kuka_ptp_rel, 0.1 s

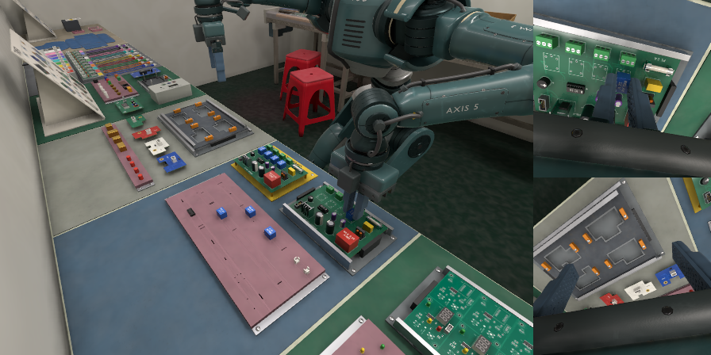R joints 98 14 -83 80 -84 101 -113, 485 -22 205, 0 0 -100, 0 100 0, 110. L joints 76 97 -88 120 86 -79 43, 309 440 47, 0 0 -100, -34 94 0, 15. Torso joints 336. Base. Camera 572 768 454, -20 -75 -63, -96 29 -4

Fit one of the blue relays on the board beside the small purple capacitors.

L: PTP_REL {A1 -0.24, A2 -0.08, A3 -0.20, A4 -0.05, A5 -0.21, A6 0.38, A7 0.07}
L: GRIP(8.6)
